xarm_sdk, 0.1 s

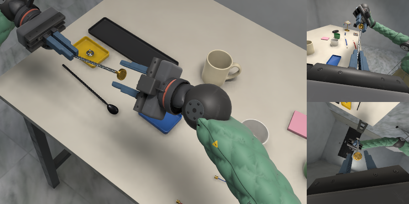R 727 -372 306, 55 76 -34, -76 28 -59, 37. L 820 -243 256, -58 -80 -13, -81 58 0, 6. Camera 238 -400 922, 57 -5 -82, 4 -100 9
right.set_servo_cartesian([726.9, -371.6, 306.3, -120.2, 47.0, -59.1])
right.set_gripper_position(282)
left.set_servo_cartesian([820.4, -243.1, 255.7, 179.3, -82.8, -125.1])
left.set_gripper_position(43)

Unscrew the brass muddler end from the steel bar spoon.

right.set_servo_cartesian([727.5, -372.0, 305.9, -153.2, 67.2, -97.1])
left.set_servo_cartesian([820.3, -242.7, 255.9, 179.4, -82.9, -125.2])
left.set_gripper_position(2)
